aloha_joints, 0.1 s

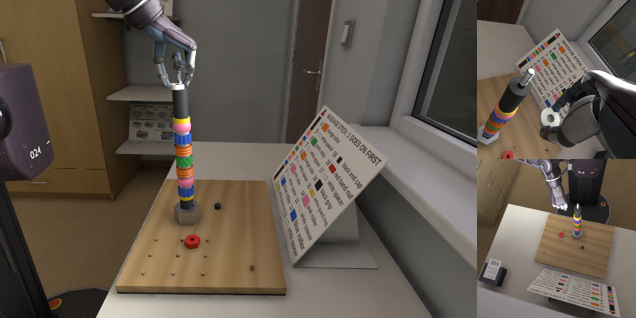R joints 144 47 -108 114 107 -68 50, 432 -95 382, -3 8 -100, 95 31 0, 13, tips 12 21 105, 12 56 105, 5 37 56, -8 34 50, -18 34 46. Torso joints 536. Base. Camera 450 -653 472, 17 90 -41, 98 -17 2
[2.507, 0.819, -1.887, 1.982, 1.869, -1.193, 0.880, 0.16, 0.012, 0.021, 0.105, 0.012, 0.056, 0.105, 0.005, 0.037, 0.056, -0.008, 0.034, 0.050, -0.018, 0.034, 0.046, 0.536, 0.000, 0.000, 0.000]

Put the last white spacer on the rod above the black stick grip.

[2.514, 0.712, -1.840, 1.836, 1.949, -1.229, 0.814, 0.00, 0.013, 0.028, 0.103, 0.013, 0.049, 0.104, 0.005, 0.037, 0.056, -0.008, 0.035, 0.050, -0.018, 0.034, 0.046, 0.536, 0.000, 0.000, 0.000]
